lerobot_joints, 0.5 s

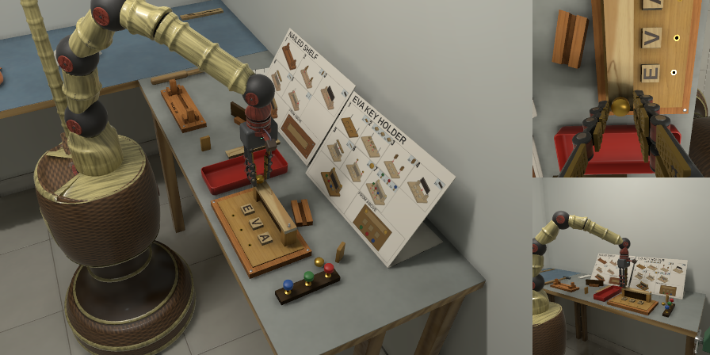R joints 47 9 25 82 0 64 -139, 431 -429 118, 0 0 -100, -100 -2 0, 33. Torso joints 98. Base. Camera 14 -1397 1073, 30 67 -68, 91 -42 0
{"j1.pos": 47.1, "j2.pos": 9.2, "j3.pos": 24.6, "j4.pos": 82.3, "j5.pos": 0.2, "j6.pos": 63.9, "j7.pos": -138.6, "grip.pos": 25, "t1.pos": 97.9, "forward.pos": 0.0, "left.pos": 0.0, "turn_left.pos": 0.0}

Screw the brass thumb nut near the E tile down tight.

{"j1.pos": 47.1, "j2.pos": 8.3, "j3.pos": 26.4, "j4.pos": 81.1, "j5.pos": 0.1, "j6.pos": 64.1, "j7.pos": -163.2, "grip.pos": 1, "t1.pos": 97.9, "forward.pos": 0.0, "left.pos": 0.0, "turn_left.pos": 0.0}
